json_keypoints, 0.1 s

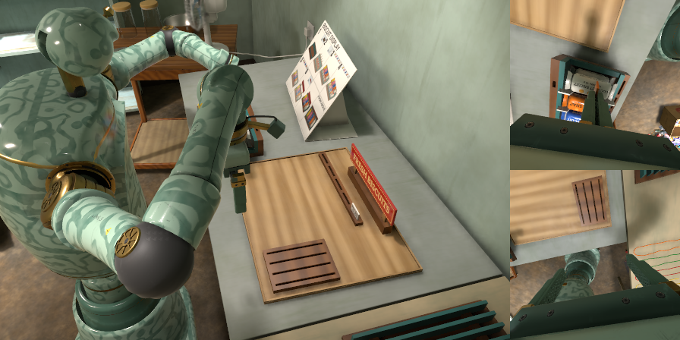R 371 -244 313, 0 0 -100, 0 -100 0, 110. L 440 228 136, 1 12 -99, -100 0 -1, 3. Base. Camera 294 -793 838, 16 73 -66, 97 -24 -3
{"right": {"points": [371.2, -244.0, 433.4, 371.0, -179.0, 313.4, 371.0, -309.0, 313.4]}, "left": {"points": [439.0, 213.4, 255.6, 428.5, 227.7, 136.4, 451.4, 227.7, 136.6]}, "base": [0.0, 0.0, 0.000]}

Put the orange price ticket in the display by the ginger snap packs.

{"right": {"points": [370.4, -243.9, 433.7, 370.2, -179.0, 313.7, 370.3, -309.0, 313.8]}, "left": {"points": [421.1, 228.2, 256.0, 411.8, 243.6, 137.0, 431.8, 243.4, 137.0]}}
